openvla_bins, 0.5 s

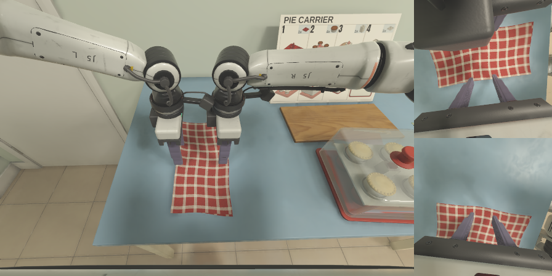R 44 38 515, 0 62 79, 3 78 -62, 54. L -82 39 513, 0 62 79, 2 79 -62, 56. Base. Head 0 52. Camera 1297, 0 -62 -79

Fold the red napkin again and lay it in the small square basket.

126 141 144 128 128 128 107 133 141 144 128 128 128 111 128 128 128 128 128
